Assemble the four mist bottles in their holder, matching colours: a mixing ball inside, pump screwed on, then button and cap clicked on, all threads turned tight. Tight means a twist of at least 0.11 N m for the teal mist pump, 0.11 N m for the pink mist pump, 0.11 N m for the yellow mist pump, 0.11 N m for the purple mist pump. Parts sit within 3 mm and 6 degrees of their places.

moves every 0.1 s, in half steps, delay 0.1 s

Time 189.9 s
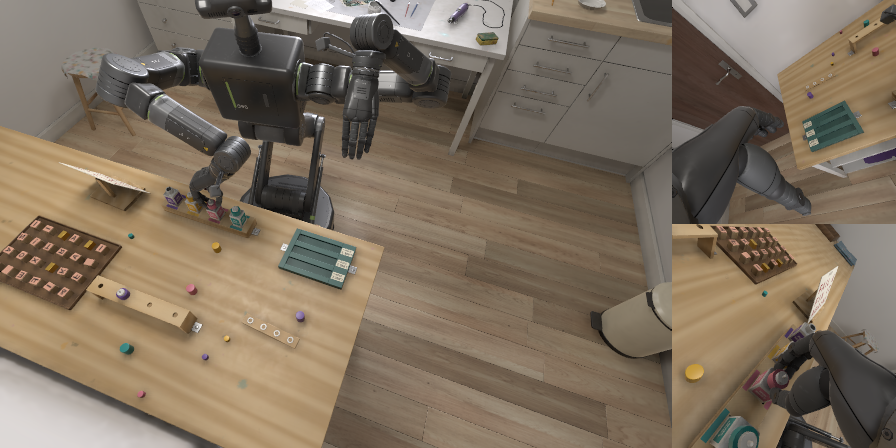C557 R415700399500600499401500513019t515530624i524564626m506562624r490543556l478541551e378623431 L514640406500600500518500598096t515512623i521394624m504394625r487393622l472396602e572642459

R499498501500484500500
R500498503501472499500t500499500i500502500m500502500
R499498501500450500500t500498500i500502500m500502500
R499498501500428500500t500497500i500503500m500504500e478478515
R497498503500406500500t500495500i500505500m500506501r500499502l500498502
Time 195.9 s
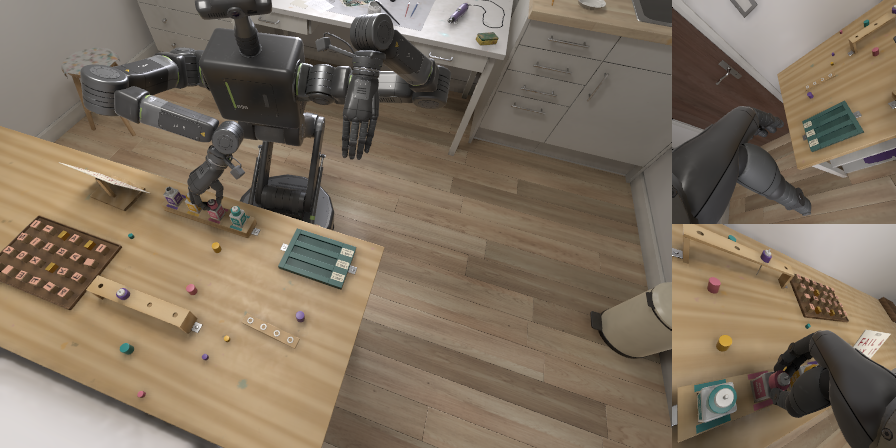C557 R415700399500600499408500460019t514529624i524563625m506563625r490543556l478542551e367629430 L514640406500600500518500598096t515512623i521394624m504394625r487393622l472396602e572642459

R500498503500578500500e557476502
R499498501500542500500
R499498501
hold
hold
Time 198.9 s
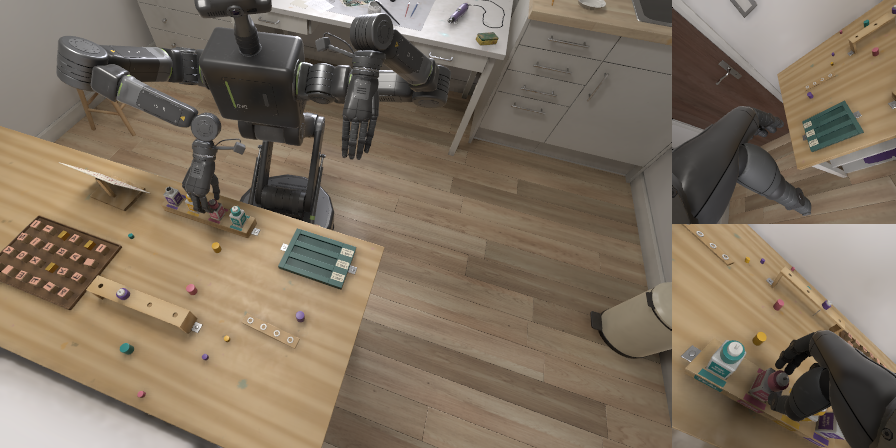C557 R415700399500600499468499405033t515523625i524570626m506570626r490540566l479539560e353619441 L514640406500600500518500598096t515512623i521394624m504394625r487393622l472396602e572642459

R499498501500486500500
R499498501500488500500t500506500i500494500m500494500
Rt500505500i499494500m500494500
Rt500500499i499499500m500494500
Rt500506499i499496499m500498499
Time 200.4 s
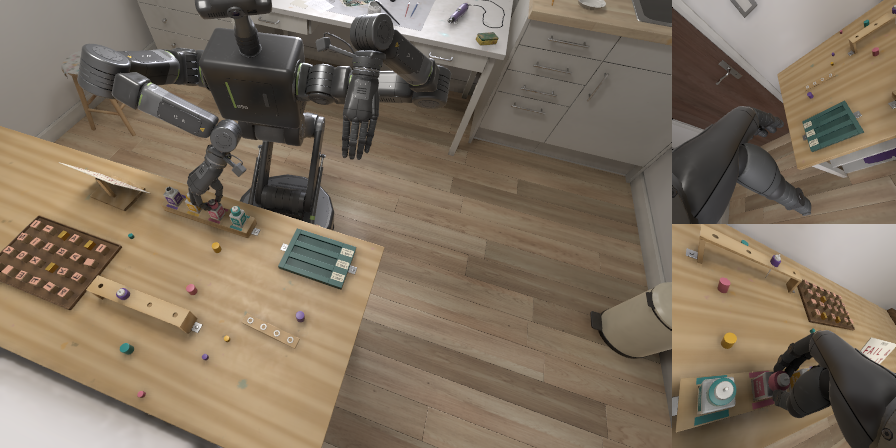C557 R415700399500600500414500448019t510529624i524562626m506563626r490540559l479540554e369620434 L515640406500600500518500598096t515512623i521394624m504394625r487393622l472396602e572642459

R499498501500554500500t510524493i498489497m499488495l500501498
R499498501500548500500t511525492i498489496m499487494r499501499
R498498504500544500500l500501499
R498498504500540500500t512524492r500501499e520504495
R497498503500536500500
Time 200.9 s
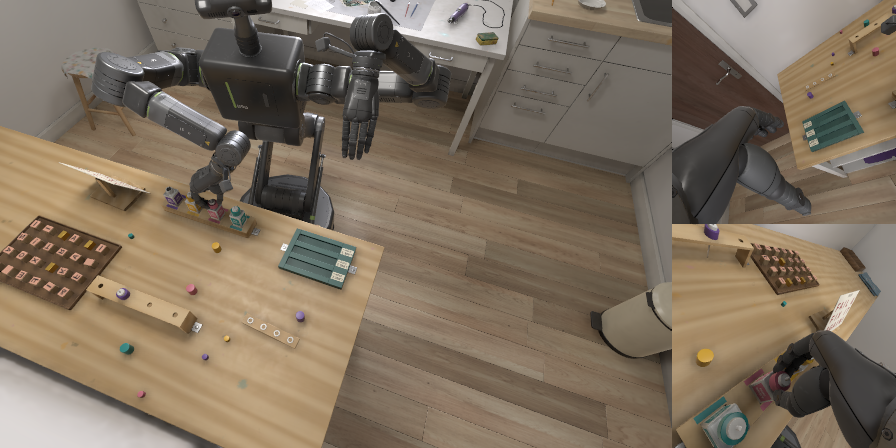C557 R415700399500600500400500492018t510530624i525561625m506563626r490541557l478541552e375623431 L514640406500600500518500598096t515512623i521394624m504394625r487393622l472396602e572642459

R497498503500532500500
R498498504500520500500t514525492m499486494r499501499
hold
Rt516525491
R498498504500502500500
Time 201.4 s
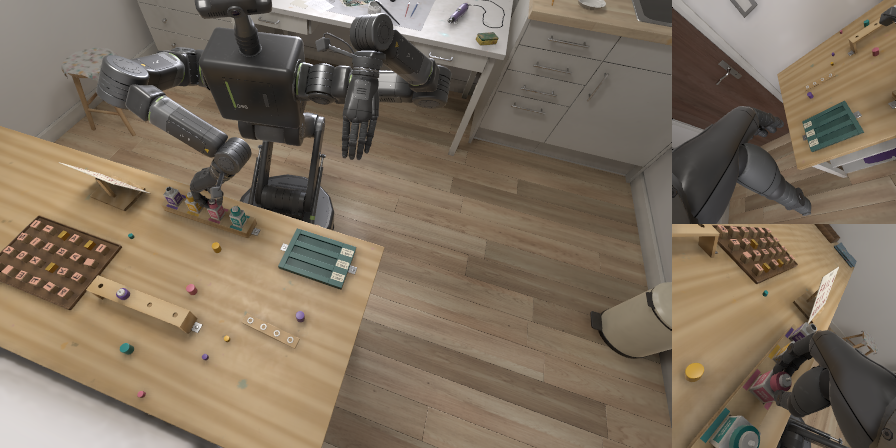C557 R415700399500600500401500513017t509530624i525560625m506564626r490542556l478542551e378623430 L514641406500600500518500598096t515512623i521394624m504394625r487393622l472396602e572642459

Rt517525491r500501500
hold
hold
R498496504t512518495i498494498m500489496
Rt503505499i499498499m500497499
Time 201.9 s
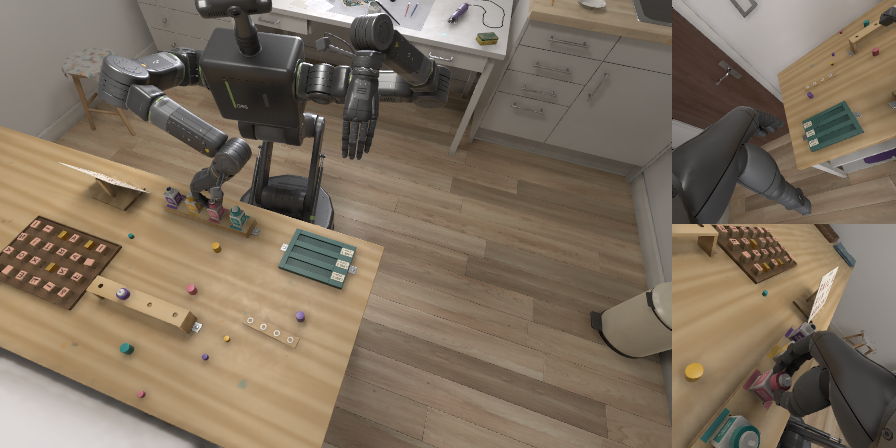C557 R415701399499600500401499513017t510530624i525560625m505564626r490543556l478542551e378624430 L515640406500600500518500598096t515512623i521394624m504394625r487393622l472396602e572642459

R497494503t500499500i500501500m500501500
R497490503t500499500i500501500m500501500
R500468503t501499500i500502500m500502500e504480510
R497446497499498499500t501498500i500502500m500502500e508456523
R483438475499482499500t502495500i500507500m500505499r500499502l500499501e499454525
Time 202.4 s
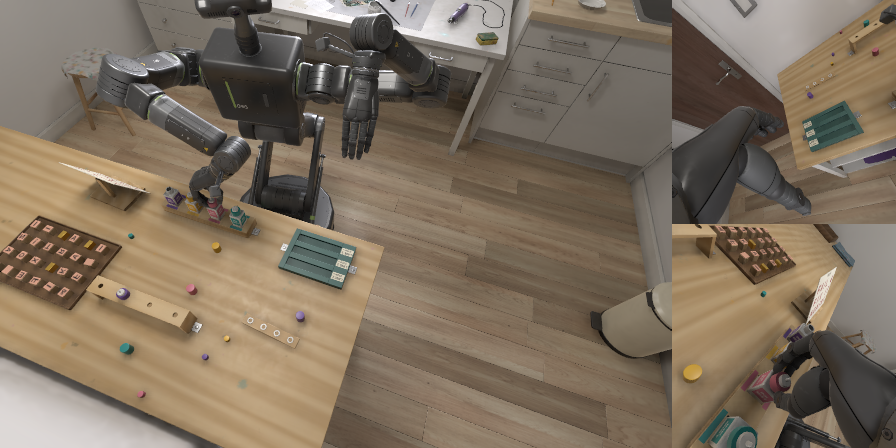C557 R415698399499600500401499514022t508527624i525562625m506566626r490543556l478542551e378622431 L514640406500600500518500598096t515512623i521394624m504394625r487393622l472396602e572642459

R462446448500462500500t504490500i499512500m500510499r500498503l501498503e478470520
R441470416500438500500t504490500i499513500m500510499r500498507l501497504e449498509
R426490394500422500500t504494500r500500505l501499505e430516504
R421504385500416500500r500500503e425524504
R418506379499412501500r500500502l500500503e423526508
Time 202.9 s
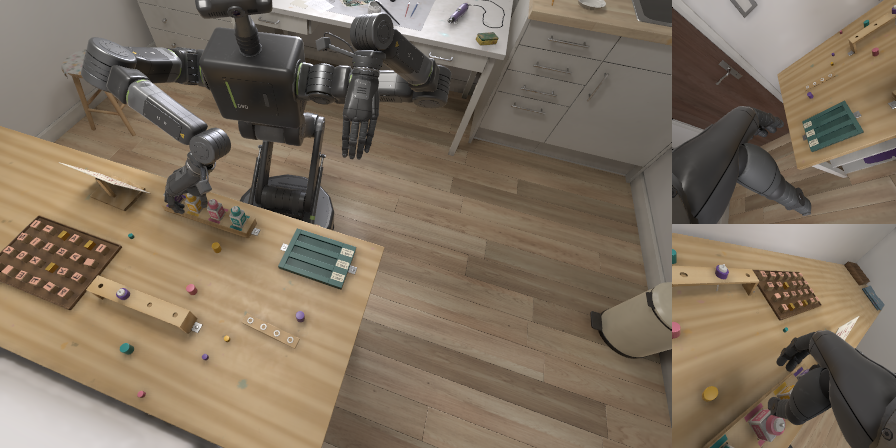C557 R405688384500600500403500476045t513517624i524576625m506577625r490541562l479539556e370617435 L514640406500600500518500598096t515512623i521394624m504394625r487393622l472396602e572642459

R421504382497412500500r500500502e423530511
R421506382497412500500r500500502l500500502e428542507
R421508382497414500500r500500502e436554502
R424508385497416500500m501499500e451560497
R430512395497424500500r500499501
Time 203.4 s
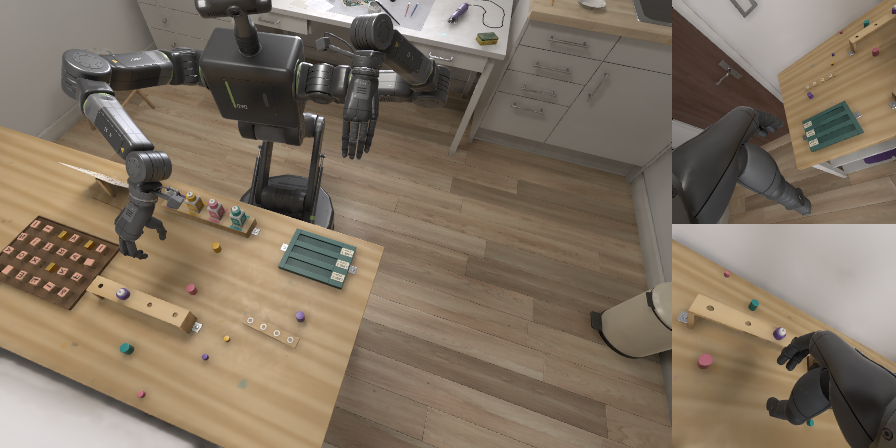C557 R386690354500600501445501417047t514516624i524577625m506578625r490541565l478539559e352626437 L514640406500600500518500598096t515512623i521394624m504394625r487393622l472396602e572642459

R437514406497432500500
R446520421497442500500
R461530446496458498500
R477532469496476498500
R491522487
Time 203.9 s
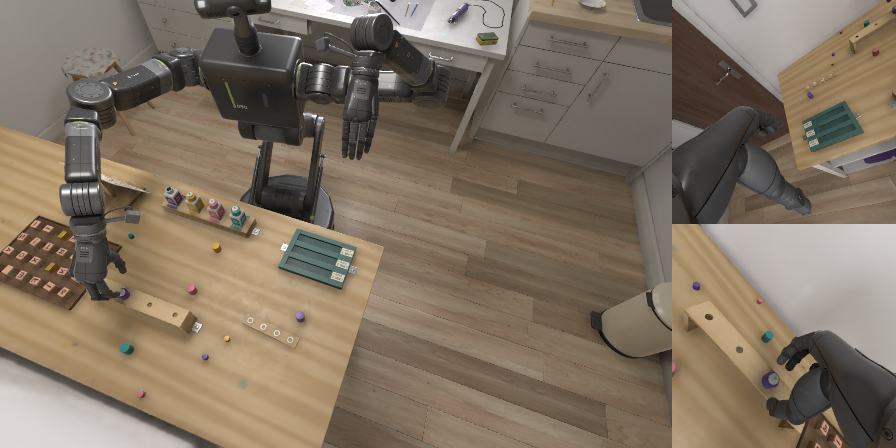C557 R371695333499600501495500400046t514516624i524577625m507577625r490540566l478539559e349643432 L514640406500600500518500598096t515512623i521394624m504394625r487393622l472396602e572642459

hold
hold
R500498503500500500500
hold
hold
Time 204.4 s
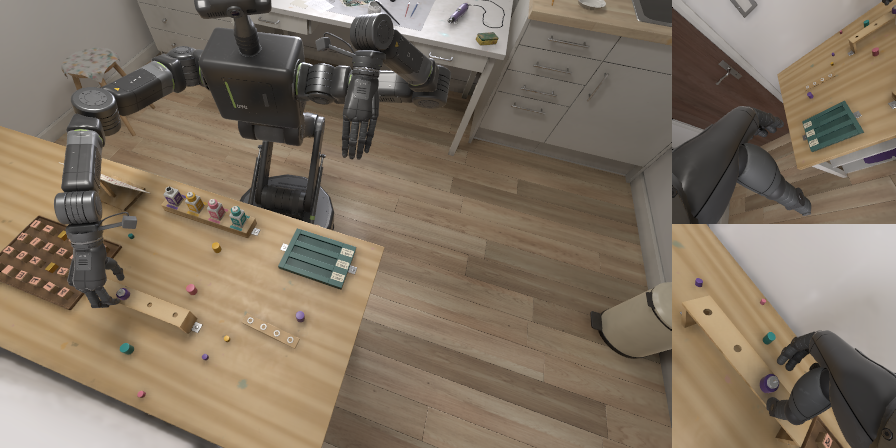C557 R370698331499600499500499400046t514516624i524577625m507577625r490540566l478539559e350646431 L515640406500600500518500598096t515512623i521394624m504394625r487393622l472396602e572642459

hold
hold
R498496504
R500494503
hold
R500496503
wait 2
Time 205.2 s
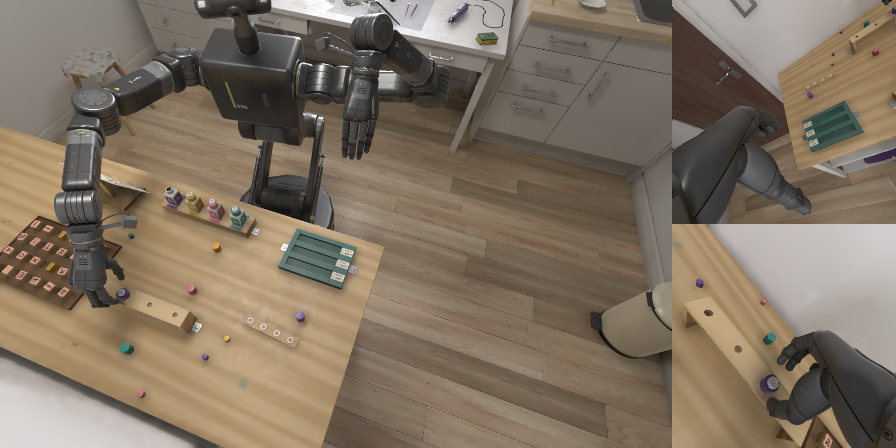C557 R371697331499600500500500400046t514516624i524577625m507577625r490540566l478539559e350646431 L514640406500600500518500598096t515512623i521394624m504394625r487393622l472396602e572642459

R497514503t501502500i500499500m500499500
R497528503t501505500i500496500m500495500
R497536503
R499528501t500504500i500496500m500495500
R500516503t500504500i500496500m500495500
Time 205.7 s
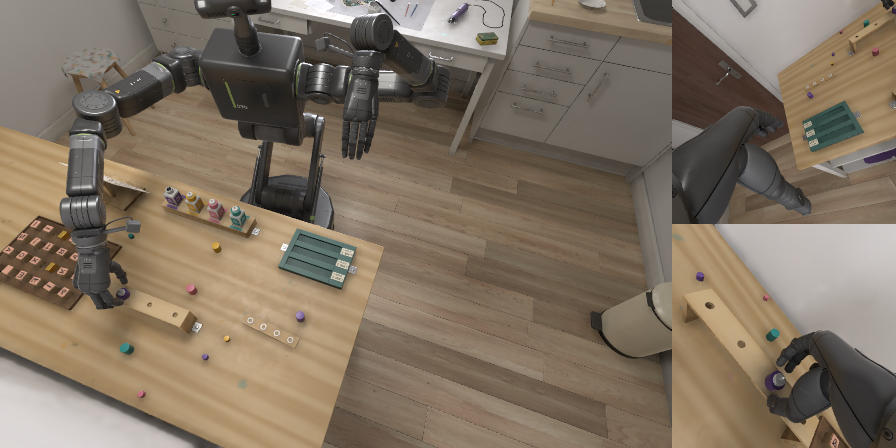C557 R370703331499600500500500400038t515520624i524574625m507573625r490540566l478539559e350648431 L514640406500600500518500598096t515512623i521394624m504394625r487393622l472396602e572642459

R500504503t500504500i500496500m500495500
Rt500504500i500496500m500495500
Rt500504500i500496500m500495500
Rt500504500i500496500m500495500
R499494501t500504500i500496500m500495500
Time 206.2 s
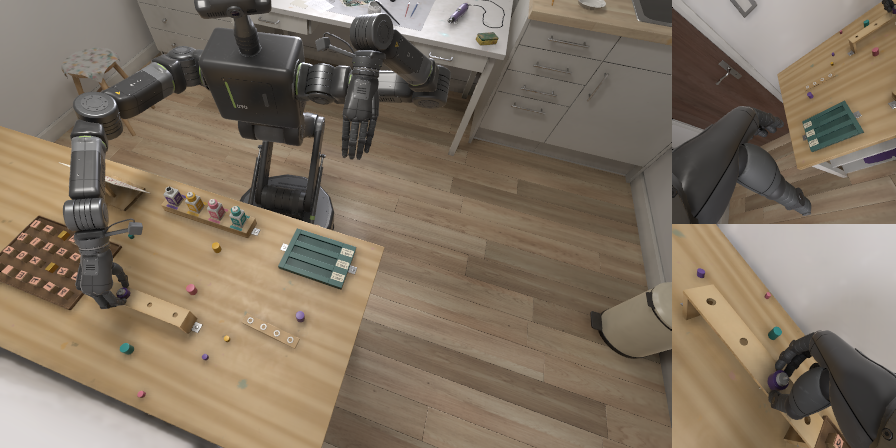C557 R370704331499600500500500400026t515526624i524568625m507565625r490540566l478539559e350649431 L514640406500600500518500598096t515512623i521394624m504394625r487393622l472396602e572642459

R499472501t500504500i500496500m500495500e506484500
R500446503t499499500i500496501m499500500e506470503
R498422504i500496500e507464502
R498418507501498499500t500507498i499499499m500496498e508468500
R500410511501492499500t502515496i499497498m500492497r500500498l501500498e504466507
